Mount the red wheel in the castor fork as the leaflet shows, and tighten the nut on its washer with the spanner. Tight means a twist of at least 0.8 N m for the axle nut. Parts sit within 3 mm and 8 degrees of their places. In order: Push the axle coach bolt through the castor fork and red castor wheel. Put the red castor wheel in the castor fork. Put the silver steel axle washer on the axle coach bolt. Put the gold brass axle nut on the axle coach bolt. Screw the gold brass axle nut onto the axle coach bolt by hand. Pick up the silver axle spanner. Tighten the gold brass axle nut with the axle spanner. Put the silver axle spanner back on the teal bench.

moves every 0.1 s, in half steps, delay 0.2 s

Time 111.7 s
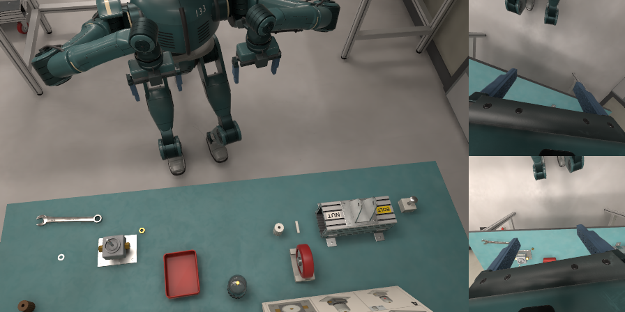C562 R448720417500600500595500530110e381698422 L517729441500600501595500530110e570707483

hold
B502501500
B506505499
B513510499
B520515498
B526519498
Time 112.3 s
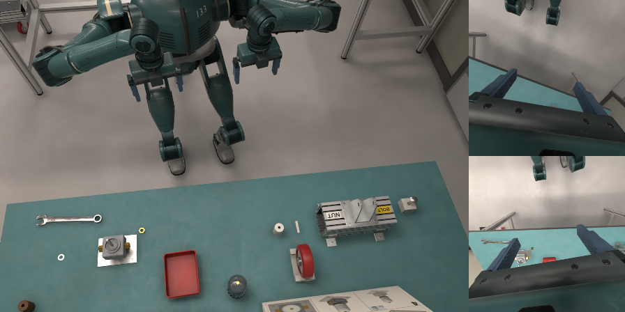C562 R449720416500600500595500530110e381698422 L518729440500600500595500530110e571707482

B531524497
B536528496
B541531496
B545533496
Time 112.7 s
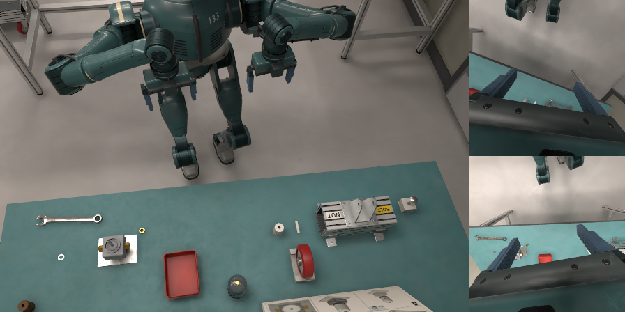C562 R460720408500600500596500529110e391698415 L529729431500600500596499529110e581707474

B547535495
B549537495
B551538495
B551538495
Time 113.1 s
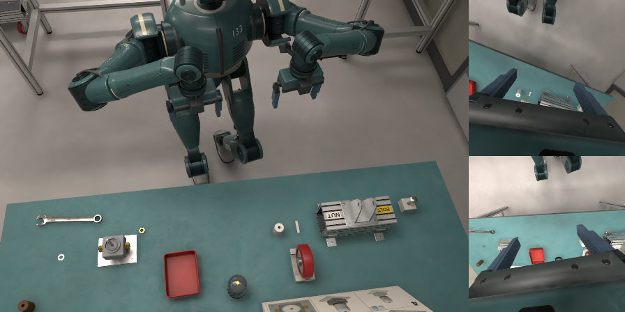C562 R478720394500600500596500528110e408698402 L547729416500600501596500528110e599707459

B550538495
B548537495
B547535496
B544533496
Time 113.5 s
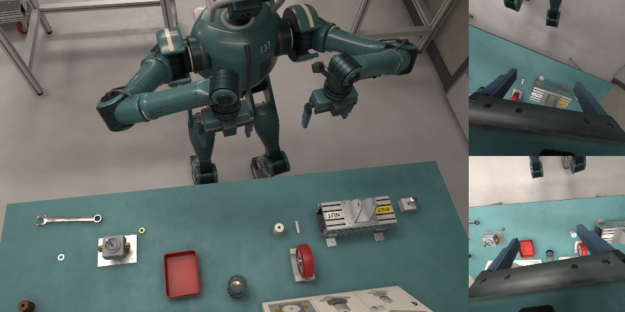C562 R498720378500600500596500527110e428698387 L568729399500600501596500527110e619707441

B539530496
B534526496
B529522497
B524518498
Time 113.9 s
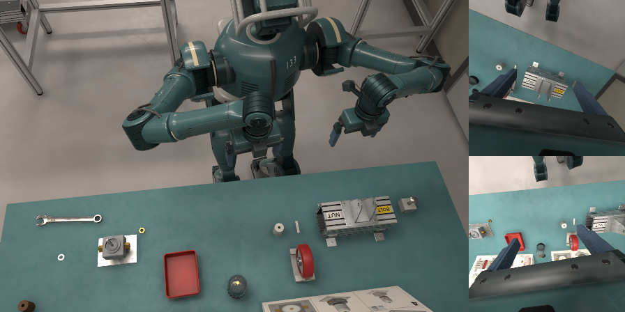C562 R514721364500600500597500526110e446698374 L585729385500600501597500525110e638707426

B517513499
B511508499
hold
hold
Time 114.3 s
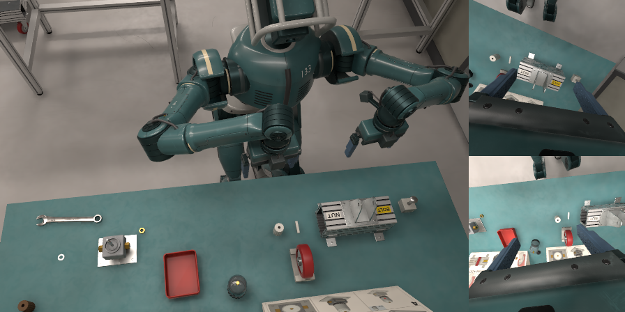C562 R523720357499600500597500525110e455698367 L593729377500600501597500525110e647707417

hold
hold
hold
R509510494497502495460e493496504 L509516494497492505460e513502517
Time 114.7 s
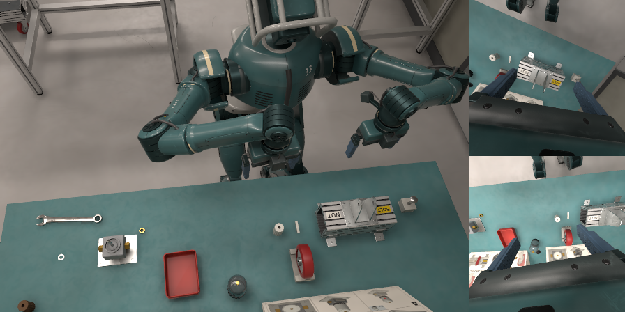C562 R523720357500600500597500525110e456698366 L593729377500600501597500525110e648707416

R519520487494504491500e488490509 L522534488494480508460e528502534
R533540475491506490500e492488508 L541552485494466508460e536504550
R540558463490506492500e504500499 L557564481498456507460e539516552
R545572451488506495500e517518487 L571572479501446504460e537530546
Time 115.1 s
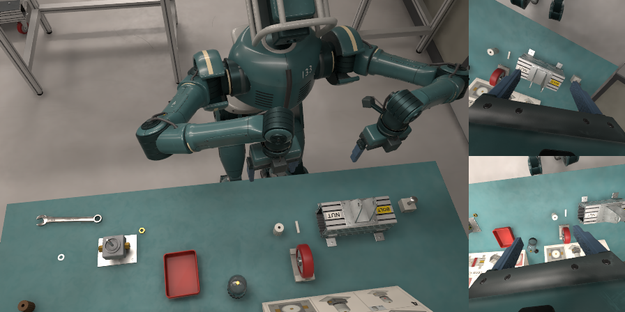C562 R525723355504600497597497523092e455697367 L596734375497600498594504534091e651707419

R548580446489506497500e528526480 L581576476502440501468e531536539
R549582443487506499500 L585576477504436499500
R547582444485506500500 L586576479504436499500
R547582444485506500500 L584576482504438499500
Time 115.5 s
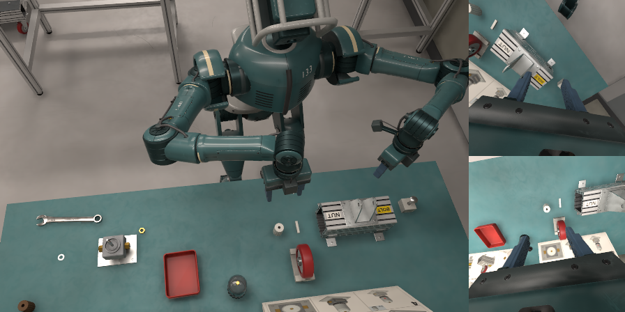C562 R535739345506599489598496519070e458700365 L612749371496600497573505568053e658712429

R545584444485506500500 L584576482504438499500
R545584444484506500500 L584576480503438497500
R544582447484506500500 L582576480503438497500
R539574452484506500500 L574568484501444498500
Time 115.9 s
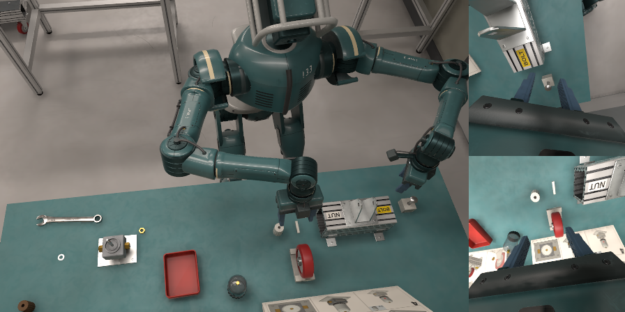C562 R544756333505598479599498516070e467706360 L629765367498600499535502594045e662719435

R535564460485504500500 L563558487499452498500
R525548469490502501500 L547544490499464498500
R517532477494502500500 L533532491499474498500
R510516489496502499500 L517516495500486500500
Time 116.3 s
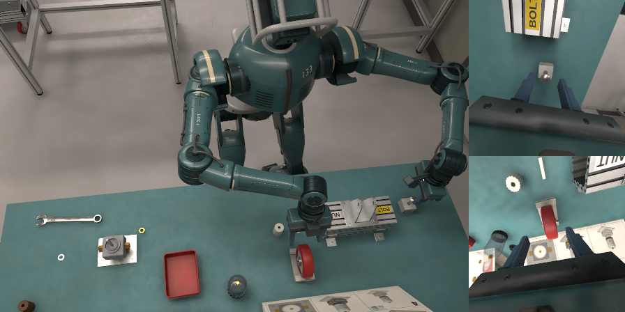C562 R552771324504595469599500512070e476713358 L644779364499600500497500600045e663724437

R503506497
L500500500
hold
hold
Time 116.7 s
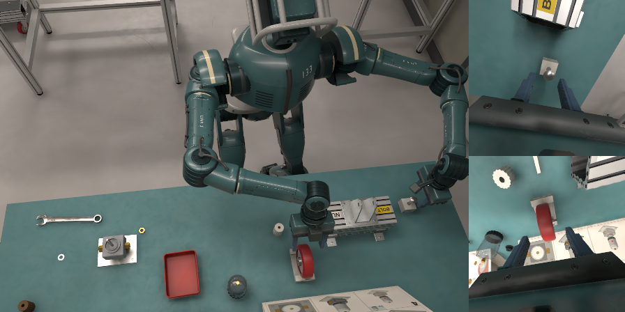C562 R554774322504594466599500511070e479716357 L647782363500600500488500599045e663726437

hold
R501510496500500500476 L499508502499502498488
R500522492 L500518506
R501532489500502500500 L500524506
R501534487 L501522504
R501534487500502500500 L501518502
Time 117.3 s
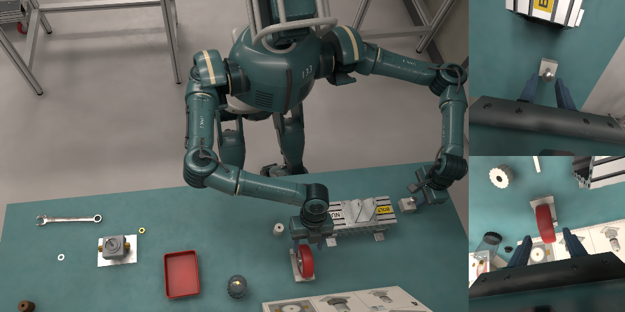C562 R554777321504594466599500511055e479717357 L647785364500600500489500599033e663726437

R499530488 L501514502
R500522492 L500508500
R500516494
hold
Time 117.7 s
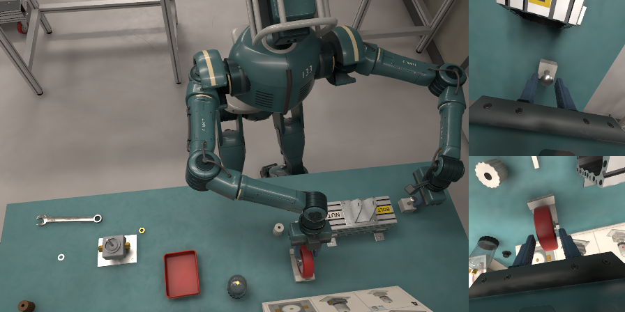C562 R554784318503594466599500510046e481720357 L647788365500600500489500599033e664728438

hold
R500500500
R500500500500500500460 L500500500500500500467
R500500500500500500460
R500500500500500500460
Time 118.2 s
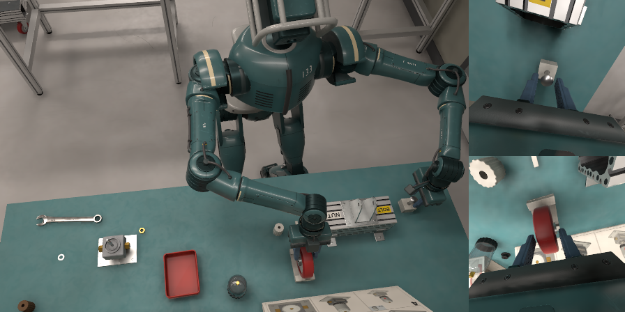C562 R554785318503594466599500510046e481722357 L647788364500600500489500599033e663728438

R500500500500500500465
hold
hold
hold
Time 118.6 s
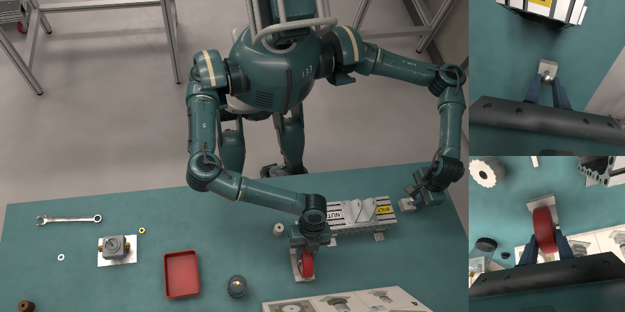C562 R554785318503594466599500510032e481722357 L647788364500600500489500599022e664728438

hold
R500484500 L500480500
R501468502 L500460500501500502500
R511446510 L496444499499500513500
R524436520 L491446498498500525500
R539434531 L488460495498502538500
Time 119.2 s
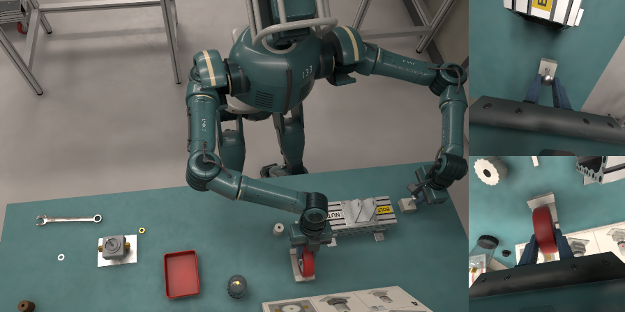C562 R554781318503594467599500510032e481720357 L647783364499600500489500599022e664727438

R550440540 L488476493497502544500
R556442545 L485484491496500549500
R554440548 L485484491496500549500
R550440549 L486486493497500551500
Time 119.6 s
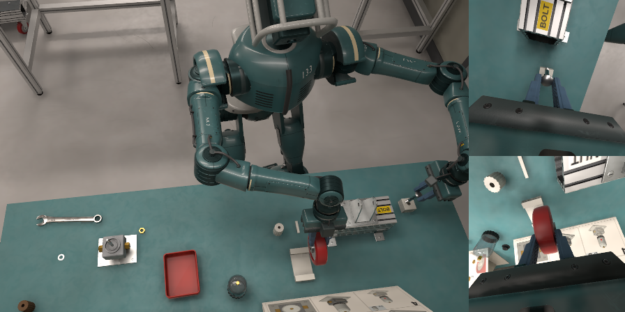C562 R563769325503594467599500510032e486714358 L645775363472596498490499599022e664726439

R548438549499498502500 L486486495497500551500
R544436550 L488486495494500549500
R543436553499496504500 L489486497493500550500
R544438550 L484486496493498550500
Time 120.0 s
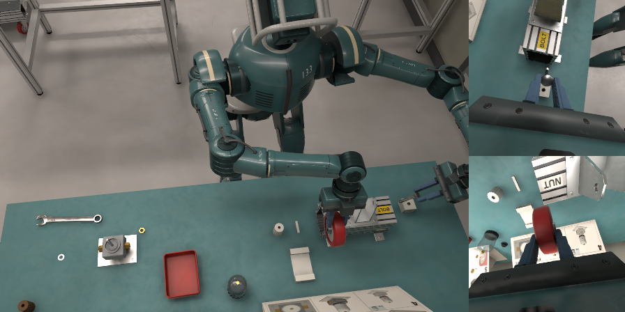C562 R573756335502594466599501511032e496707361 L642772362439579496490498599022e664730438

R550442549 L480486493494498549500
R558452547 L472486489494498547500e493522489
R566462545499500498500 L465486486494500549500
R573478541499500496500 L460484484494500549500
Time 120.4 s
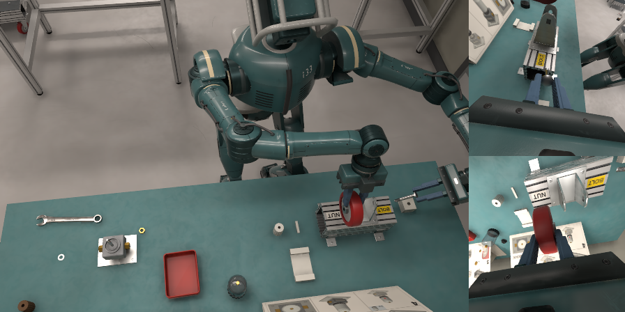C562 R583744345501594466599503512032e506700367 L638769360415553491489499599022e663736437

R569498533498500494500 L458484482494498549500
R543524520 L460486484495498545500
R514542507 L465488485496500538500
R499542498 L472490487497500528500
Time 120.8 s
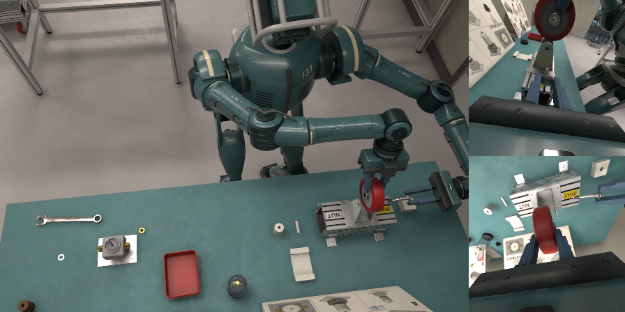C562 R598741353504594466599500512032e520699375 L630766357403520489489500599022e660742434

R498528499 L479492491497500521500
R500512500 L491496496
L498500499499500504500
L500500500
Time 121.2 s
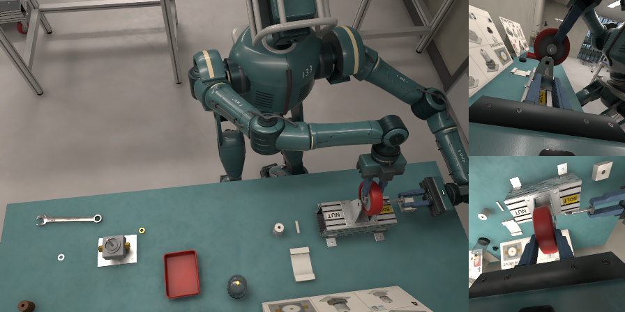C562 R598748354504594466599500512032e521702374 L625764354401500489489500599022e658748431

hold
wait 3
L498498501
hold
hold
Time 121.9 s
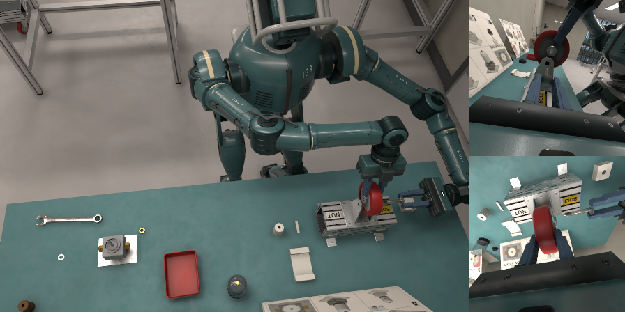C562 R598749353504594466599500512032e521703374 L625764354401500489489500599022e657749431

hold
R498498499
R497500495 L498498501
R498502494500502500500 L496494501
R499506496 L496492499501498502500
R502506499 L496492499
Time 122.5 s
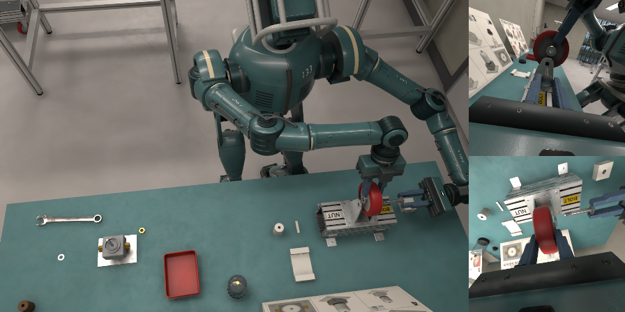C562 R598749353504594466599500512032e521703373 L624764354401500489489500599022e657749431

R502502501 L494492500499500502500
R504500501 L491492498499500502500
L491496498
R504502501 L494498500
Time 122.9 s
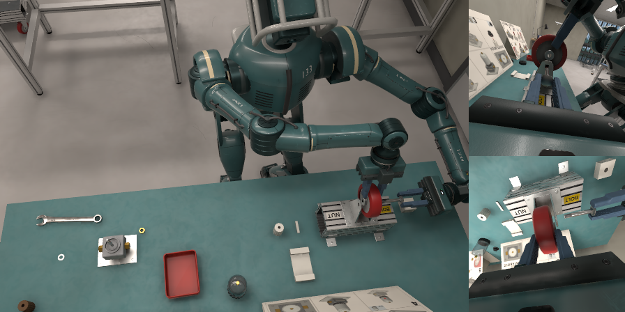C562 R598750352503594466599501511032e521703373 L623762354401499488488500599022e658748432

R507502502 L496500499
L496500499
R506502500
R504502501
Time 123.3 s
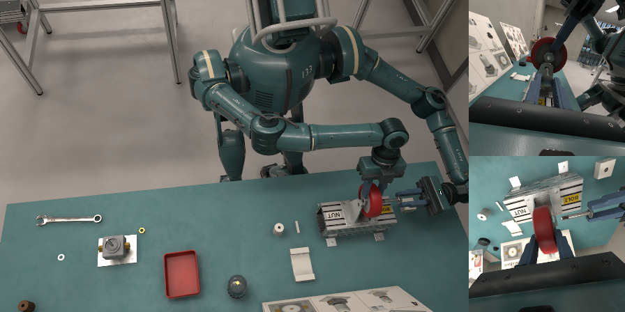C562 R598750352503594465599501511032e522704374 L622762354401498488488500599022e658748432

R500504500
R498508501
R498508501
R498508501
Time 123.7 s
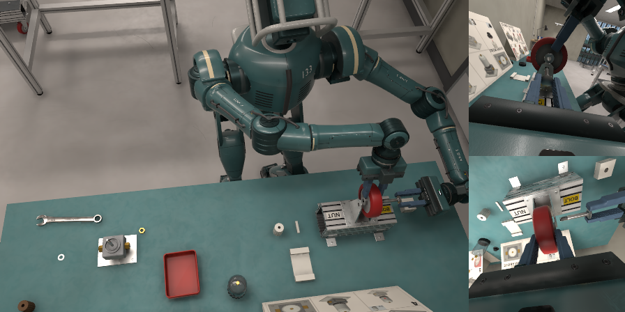C562 R598750352503594465599501511032e522704374 L621762354401498488488500599022e658749432

R500508500
R500510500
R500510500
R500508500
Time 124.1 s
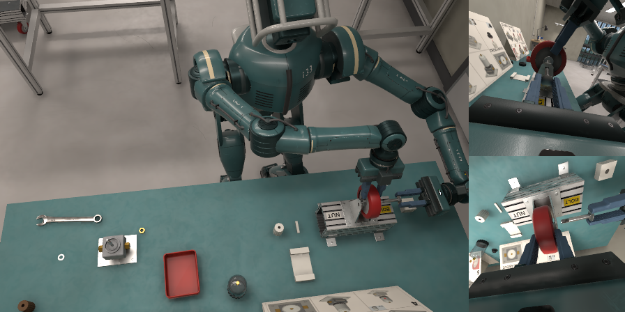C562 R598753352504594466599500511032e521705373 L622762354401498488488500599022e658749432

R500508500
R500508500
R498510501
R498508501
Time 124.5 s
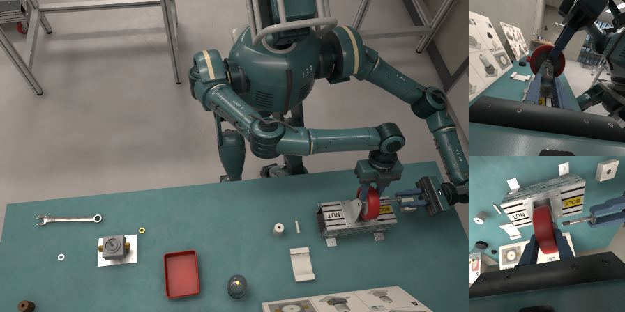C562 R598755352504594466599500511032e521706373 L622762354401498488488500599022e658749432

R500504500
hold
hold
hold
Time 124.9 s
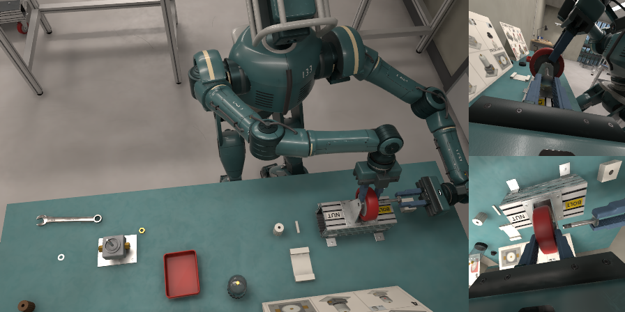C562 R598757352504594466599500511032e521707372 L622762354401498488488500599022e658749432

hold
hold
R499496502
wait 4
R499500498499498498500 L496500499501500502500
L492502500
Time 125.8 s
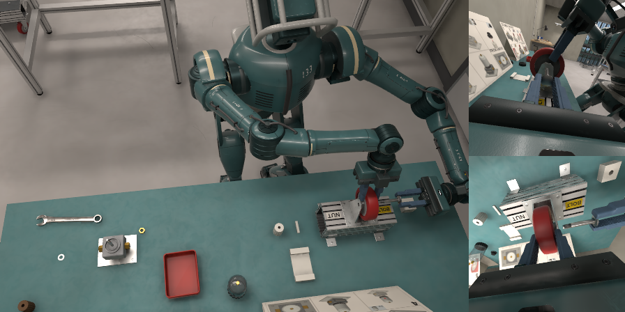C562 R598757353504594466599500511032e521707372 L622762354401498488488500599022e658749432

R499500498 L491502498
L494502500
L494502500
L494502500
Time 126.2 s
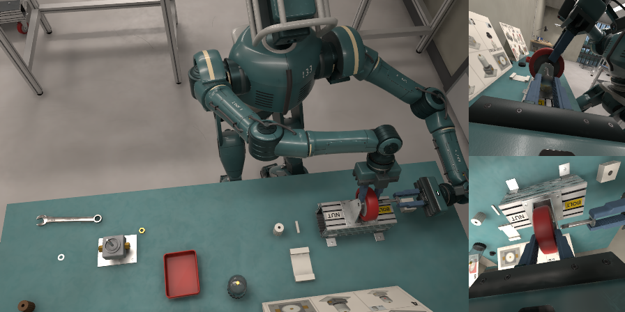C562 R598757352505594466599499512032e520707372 L620762354401497488488500599022e658749432

L494500500
L491498498
L491498498
L491498498
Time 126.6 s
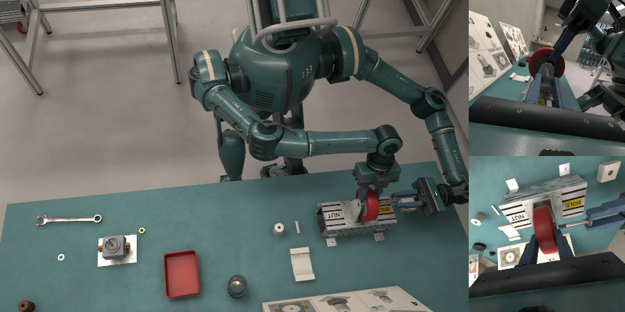C562 R598757352505594466599499512032e520707372 L619763353401497488488500599022e658749432

L492498500
L489500499
L489500499
L487500499
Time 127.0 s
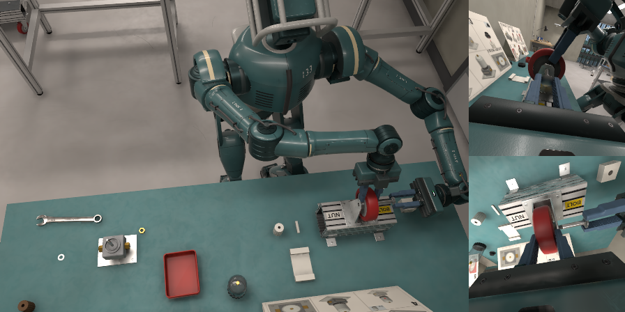C562 R598757352505594466599499512032e520707372 L617762353401497488488500599022e658749432

L487498499
L487500499
L487500499
L487500499
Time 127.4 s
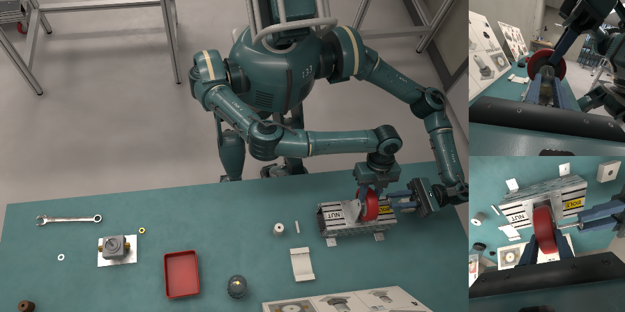C562 R598757352505594466599499512032e520707372 L614762353401497488488500599022e658750432

L489498499
L489500499
L487500499
L487500499
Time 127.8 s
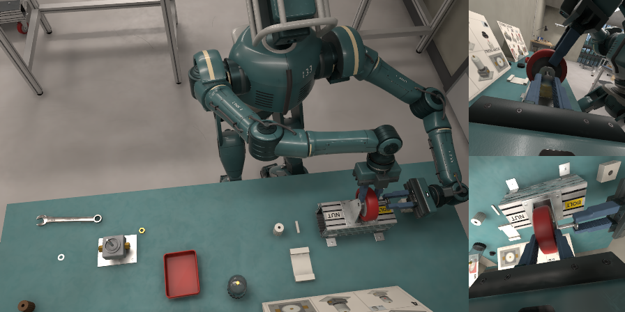C562 R598757352505594466599499512032e520707372 L612762353401497488488500599022e658750433

L487498499
L487498499
L487498499e502492499
L487498499
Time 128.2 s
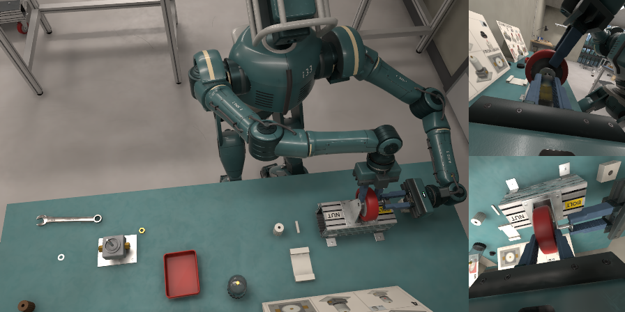C562 R598757352505594466599499512032e520707372 L610762352401497488488500599022e658750433

L487498499
L487498499
L485498498
L487498499
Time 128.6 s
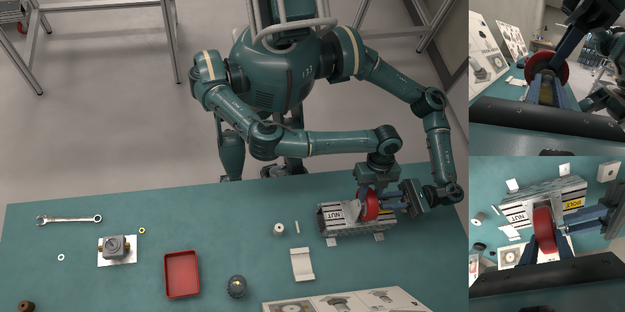C562 R598757352505594466599499512032e520707372 L607763352401498488488499599022e658749433

L491498498
L492498500
L491498498
L491498498494500500500
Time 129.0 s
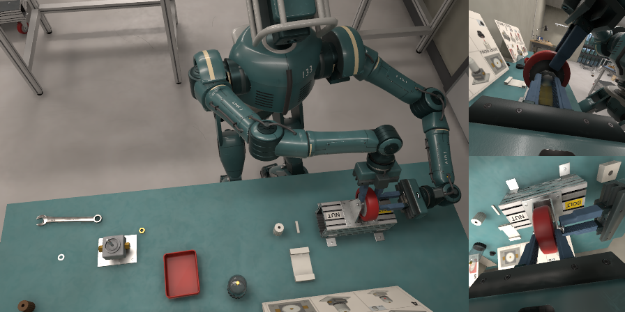C562 R598757352505594466599499512032e520707372 L605763352401498488488500599022e658750432

L492498500492500500500
L492498500504498501500
L491498498517500502500
L491498498509500502500
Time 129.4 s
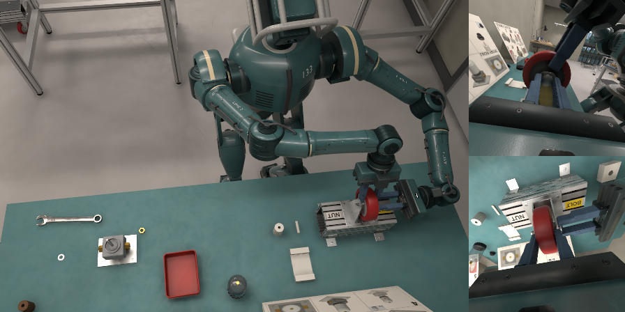C562 R598757352504594466599500512032e520707372 L604763352401497488488502599022e658750432

L489498499496500501500
L489498499492500500500
hold
hold
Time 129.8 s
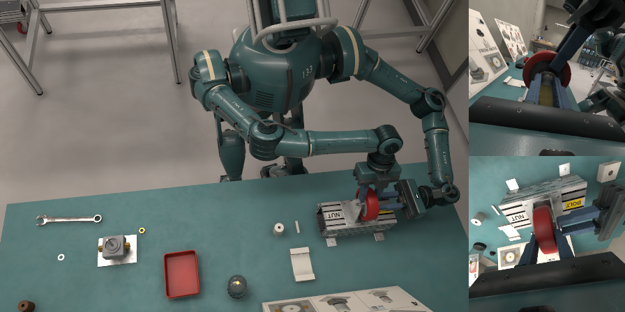C562 R598757352504594466599500512032e520707372 L604763352401498488488499599022e658750432

L498500501500500500500
hold
hold
hold
L500500500
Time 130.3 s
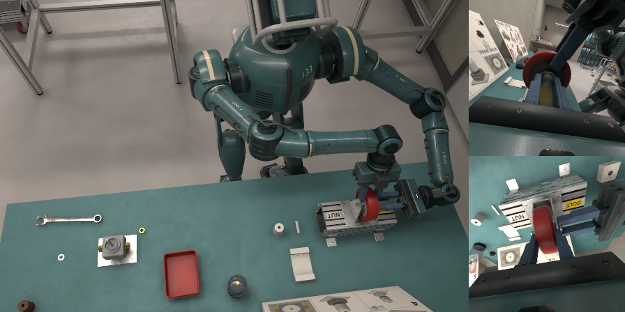C562 R598757352505594466599499512032e520707372 L604763352401498488488499599022e658750432

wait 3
R500498500498500501514 L500500500500500500515
R500500500498500501512 L500500500500500500508
R500500500500500500500
R500502500
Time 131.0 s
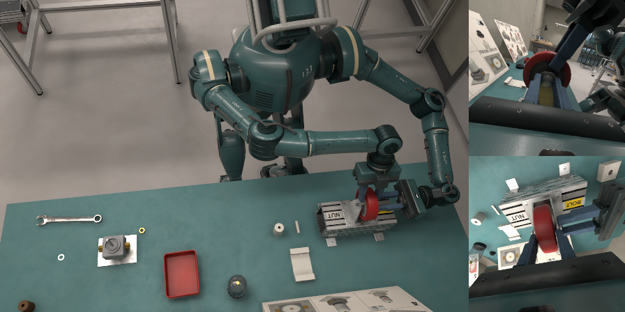C562 R598757352505594465599499512040e520707372 L605763352401498488488500599029e658750432

hold
R499490504
R497472513 L502500501498500501500
R483456513501506496500 L507500502
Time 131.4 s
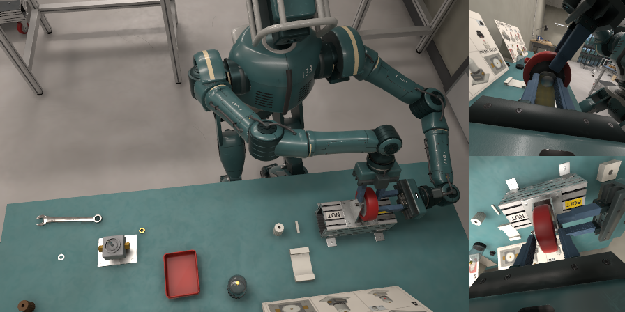C562 R598757352505594466599499512044e520707372 L605763352401498488488500599030e658750432

R460450506502516491500 L513500503498500501487
R431458491504528484500 L513500501
R408476479506538482488 L508500500
R395494472507546480500
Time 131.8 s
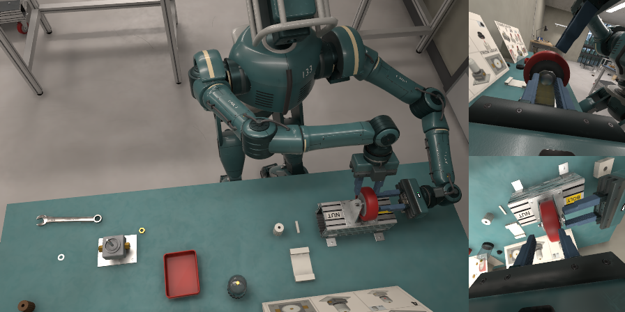C562 R592748354506594466600495504044e516702370 L606763352401497488488501599030e658750433

R390506469509548481500 L498500501
R389512472510548483500 L496500501
R389514472508550483500 L494500500
R389514474508550483500 L494500500
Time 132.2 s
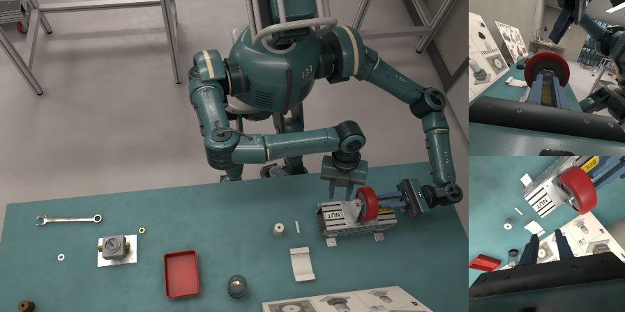C562 R571747348510594468594481472032e494701362 L607763352401497488488501599017e658750433

R389514474509550485500 L494500500
R389516474509550485500 L491500498
R389516474509550487500
R389516472509548487500 L489500499485498498500
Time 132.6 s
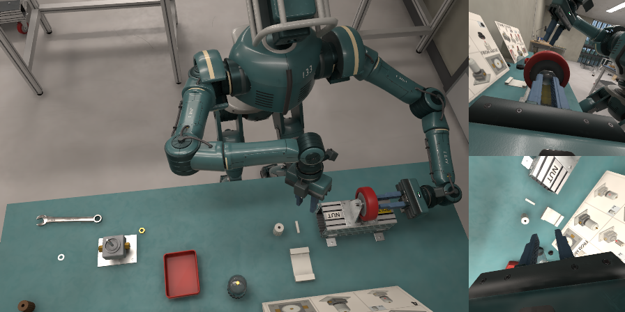C562 R548750343510595470575473440032e470705360 L606763352401497488488501599017e658750433

R389516472509548487500e401516533 L489500499459498494500
R389516474509550485500 L489502499450500493500
R389516474509550487500 L489502499459500494500
R389518474509550487500 L489502499498500501500
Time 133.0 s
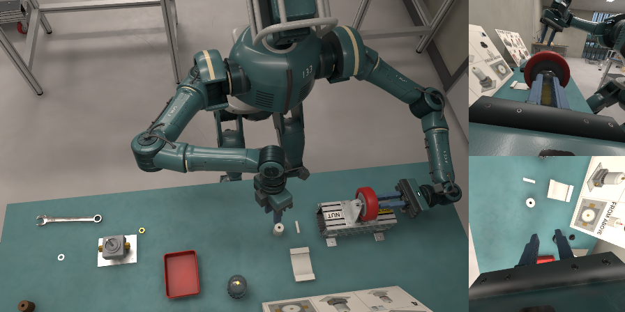C562 R525753337510596473546472416032e449710365 L606762352401497487487519597017e658751433

R388518474509550487500 L489502499547502506500
R388516474507550488500 L489500499579502510500
R389516474508550490500 L489500499590502511500e505480495
R390518475508550490500 L490500501562502508500
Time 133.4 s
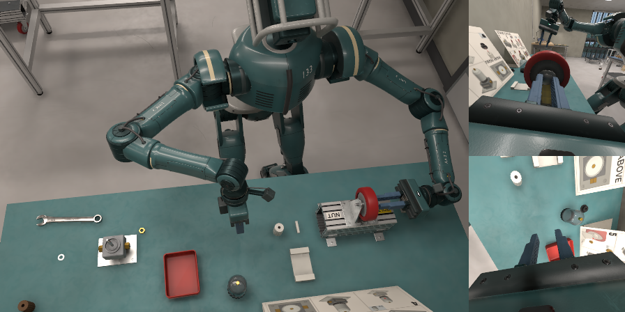C562 R502757332510596476510475404032e431715375 L606763352401497487487508599017e658751433

R388518476508550490500 L490500501517502502500
R388518476508550490500 L494500500476500496500
R390518475508550490500 L494500500451500494500
R391520477508550492500 L494500500455500495500
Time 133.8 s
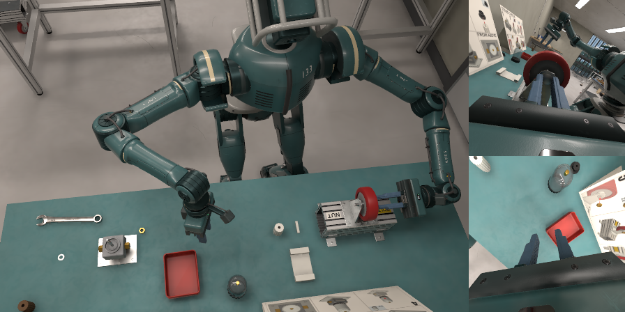C562 R479760326509597478473481406032e419720386 L606763352401497487488477597017e658749433

R389520478506550492500
R389520480506550492500 L494500500493500498500
R389520480506552492500
R389522480506552492500
